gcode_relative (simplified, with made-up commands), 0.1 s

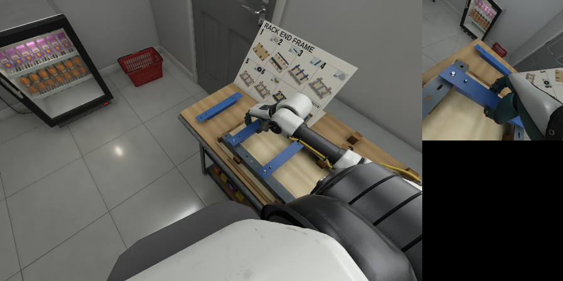R 396 -392 83, 2 0 -100, 98 22 2, 30, tips 15 24 124, 24 69 126, 7 69 126, -10 43 56, -22 41 51. Base. Head -26 57. Camera 54 -36 709, 48 -23 -84, -44 -90 0

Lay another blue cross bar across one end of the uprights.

G91 G1 X0.0 Y0.0 Z-0.9 A0.0 B0.0 C0.0 S15.1
